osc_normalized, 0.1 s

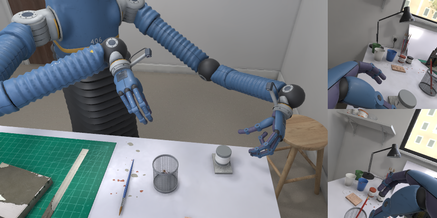R 749 -135 241, 54 15 -82, 73 -56 38, 72, tips 15 -2 143, 24 85 142, 6 85 142, -9 31 70. L 926 148 98, -41 -75 -53, -87 49 -3, 88, tips 15 10 141, 24 -93 142, 6 -93 142, -9 -32 70. Camera 1272 -468 735, -63 48 -61, 61 79 -1

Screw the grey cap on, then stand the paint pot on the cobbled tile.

[0.000, 0.000, 0.000, 0.000, 0.000, 0.000, -0.24, 0.000, 0.000, 0.000, 0.000, 0.000, 0.000, 0.000, 0.000, 0.000, 0.000, 0.000, 0.000, 0.034, 0.062, 0.091, 0.078, -0.025, 0.008, -0.52, 0.000, 0.000, 0.000, 0.000, 0.000, 0.000, 0.000, 0.000, 0.000, 0.000, 0.000, 0.000]
